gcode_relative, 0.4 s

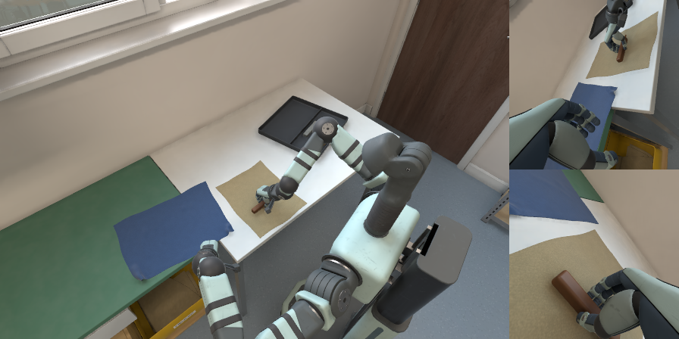R 482 -48 796, 1 1 -100, 99 -16 1, 16, tips 12 25 104, 17 53 105, 3 53 105, -10 54 102. L 428 292 910, 0 0 -100, -71 70 0, 40, tips 13 -13 105, 17 -66 105, 3 -66 106, -11 -66 102. Base. Camera 44 553 1875, 41 -51 -76, -79 -62 -1

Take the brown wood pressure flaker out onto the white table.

T1 G91 G1 X0.0 Y0.1 Z1.8 A0.0 B0.0 C0.0 S16.1
T1 M100 (thumb) 0.9 -22.4 8.1
T1 M100 (index) 0.2 15.3 4.9
T1 M100 (middle) -0.3 7.4 2.4
T1 M100 (ring) -0.4 4.6 1.0
T2 G91 G1 X0.0 Y0.0 Z0.0 A0.0 B0.0 C0.0 S40.4
